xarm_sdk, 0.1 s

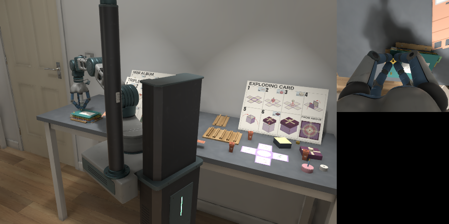R 742 -102 61, 0 0 -100, -95 31 0, 12, tips 0 -15 158, 17 0 157, 0 16 157, -15 0 157. Base. Camera -679 553 557, 66 -68 -33, -71 -70 3
arm.set_servo_cartesian([742.3, -101.7, 61.2, -179.8, 0.0, -108.0])
arm.set_gripper_position(66)
arm.move_thumb(0.0, -15.1, 157.8)
arm.move_index(16.6, 0.0, 157.0)
arm.move_middle(0.0, 16.3, 157.1)
arm.move_ring(-15.2, 0.0, 156.7)
base.move(0.0, 0.0, 0.0)

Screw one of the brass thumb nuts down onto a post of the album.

arm.set_servo_cartesian([742.3, -101.7, 59.1, -179.8, 0.0, -108.0])
arm.set_gripper_position(1)
arm.move_thumb(0.0, -10.6, 155.5)
arm.move_index(11.4, 1.0, 154.7)
arm.move_middle(0.0, 7.7, 152.8)
arm.move_ring(-8.1, 1.0, 153.4)
